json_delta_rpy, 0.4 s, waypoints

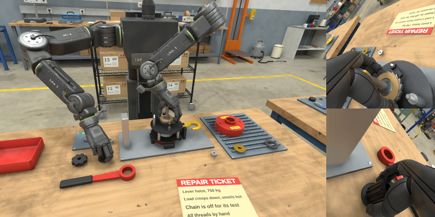R 517 -246 20, 0 0 -100, 86 50 0, 44, tips 13 11 105, 20 67 105, 5 68 105, -9 34 56, -18 33 51. L 465 7 111, 1 -1 -100, -62 -79 1, 49, tips 12 0 105, 19 -63 105, 5 -62 105, -8 -36 47, -18 -35 43. Base. Camera 1068 -187 508, -84 24 -49, 25 97 4

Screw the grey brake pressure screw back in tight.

{"right": {"position": {"x": 0.1, "y": 0.0, "z": -0.1}, "rotation": {"roll": -0.1, "pitch": -0.2, "yaw": 0.0}, "grip": 0.35, "thumb": {"thumb_x": 0.1, "thumb_y": 7.6, "thumb_z": 0.0}, "index": {"index_x": 0.0, "index_y": -8.9, "index_z": 0.0}, "middle": {"middle_x": 0.0, "middle_y": -9.0, "middle_z": 0.0}, "ring": {"ring_x": 0.9, "ring_y": 0.1, "ring_z": 0.4}, "little": {"little_x": 0.9, "little_y": -0.1, "little_z": -0.4}}, "left": {"position": {"x": 0.2, "y": 0.5, "z": -0.4}, "rotation": {"roll": 0.3, "pitch": 0.3, "yaw": 0.0}, "grip": 0.67, "thumb": {"thumb_x": 0.3, "thumb_y": 2.5, "thumb_z": 0.4}, "index": {"index_x": 0.0, "index_y": -2.8, "index_z": 0.4}, "middle": {"middle_x": 0.1, "middle_y": -1.8, "middle_z": 0.1}, "ring": {"ring_x": -0.2, "ring_y": 1.6, "ring_z": 1.5}, "little": {"little_x": 0.7, "little_y": 1.3, "little_z": 1.2}}, "base": {"forward": 0.1, "left": 0.2, "turn_left": 0.0}}
